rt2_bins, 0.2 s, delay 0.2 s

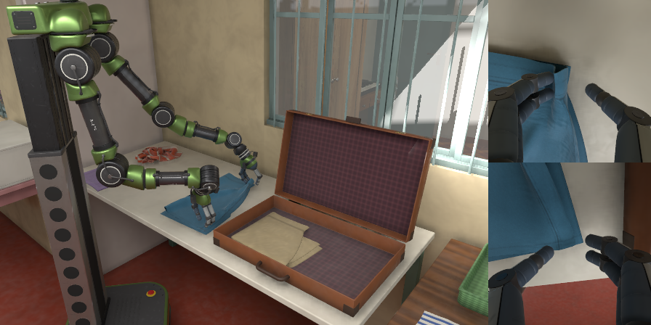R 444 -158 839, 5 7 -100, 58 -82 -3, 40, tips 0 -29 146, 12 28 147, -12 28 147. L 701 211 818, 16 18 -97, 74 -68 0, 40, tips 0 29 145, 12 -28 146, -12 -28 147. Base. Camera 423 -1604 1699, 12 91 -39, 99 -14 -2

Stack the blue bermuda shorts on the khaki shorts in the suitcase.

0 127 129 137 130 124 128 172 128 128 128 128 128 128 128 128 128 127 125 137 129 128 127 174 128 128 128 128 128 128 128 128 128 128 128 128
